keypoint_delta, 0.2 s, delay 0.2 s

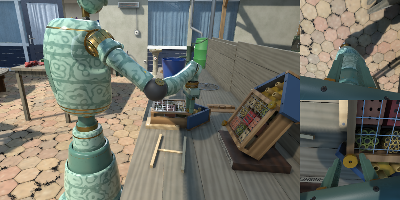R 213 401 977, 0 100 -1, -18 1 98, 40. L -235 352 1537, 0 100 -1, 88 -1 -47, 29. Base. Camera 514, 0 34 94, 100 -1 0

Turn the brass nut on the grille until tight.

R500500501496501518503501481 L500500500 B500500500
